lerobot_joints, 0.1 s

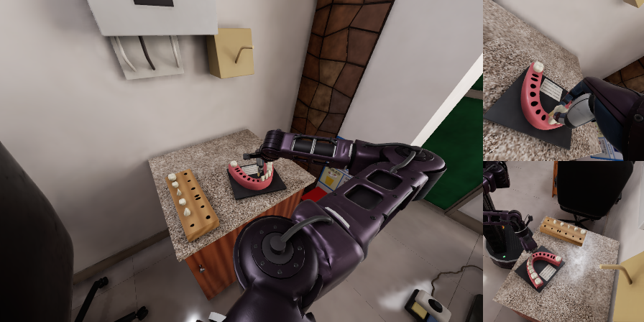R joints 86 134 -93 127 55 -65 67, 188 -545 124, 1 0 -100, 45 -90 1, 4, tips 13 28 104, 13 50 105, 6 38 53, -9 36 47, -18 35 43. Torso joints 569. Base. Head -69 39. Camera 80 -83 542, 29 -72 -63, -93 -37 0
{"j1.pos": 85.6, "j2.pos": 133.7, "j3.pos": -93.0, "j4.pos": 127.4, "j5.pos": 54.5, "j6.pos": -64.7, "j7.pos": 67.2, "grip.pos": 5, "thumb_x.pos": 12.6, "thumb_y.pos": 27.7, "thumb_z.pos": 103.9, "index_x.pos": 13.1, "index_y.pos": 50.3, "index_z.pos": 105.3, "middle_x.pos": 5.7, "middle_y.pos": 37.7, "middle_z.pos": 52.7, "ring_x.pos": -8.6, "ring_y.pos": 35.9, "ring_z.pos": 47.1, "little_x.pos": -18.4, "little_y.pos": 35.4, "little_z.pos": 42.8, "t1.pos": 569.5, "forward.pos": 0.0, "left.pos": 0.0, "turn_left.pos": 0.0, "pan.pos": -68.6, "tilt.pos": 38.9}

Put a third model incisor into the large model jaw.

{"j1.pos": 87.5, "j2.pos": 134.5, "j3.pos": -98.5, "j4.pos": 128.3, "j5.pos": 48.1, "j6.pos": -61.7, "j7.pos": 70.9, "grip.pos": 0, "thumb_x.pos": 13.6, "thumb_y.pos": 39.5, "thumb_z.pos": 100.1, "index_x.pos": 15.3, "index_y.pos": 38.6, "index_z.pos": 101.1, "middle_x.pos": 5.7, "middle_y.pos": 37.8, "middle_z.pos": 52.7, "ring_x.pos": -8.9, "ring_y.pos": 35.2, "ring_z.pos": 47.7, "little_x.pos": -17.9, "little_y.pos": 35.0, "little_z.pos": 42.8, "t1.pos": 569.5, "forward.pos": 0.1, "left.pos": 0.2, "turn_left.pos": 0.0, "pan.pos": -68.6, "tilt.pos": 38.9}
